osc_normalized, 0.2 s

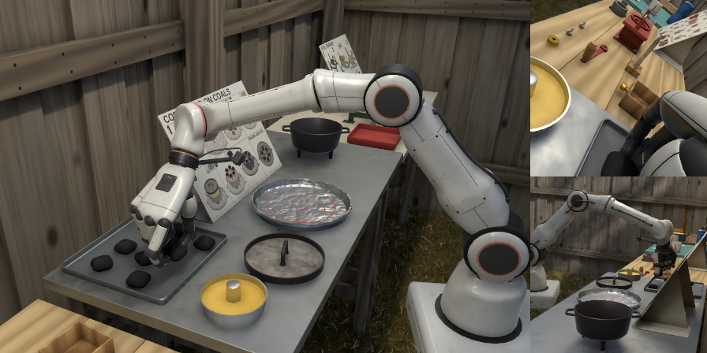R 704 10 44, 0 1 -100, 35 94 1, 23, tips 24 36 154, 24 98 156, 9 64 89, -14 61 80, -31 59 72. Base. Camera 436 864 638, 8 -91 -42, -99 -10 2

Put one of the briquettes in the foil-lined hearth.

[-0.023, -0.024, 0.001, 0.000, 0.001, -0.035, 0.88, 0.000, 0.000, 0.000, 0.000, 0.000, 0.000, 0.000, 0.000, 0.000, 0.000, 0.000, 0.000, 0.000, 0.000, 0.000, 0.000, 0.000, 0.000]
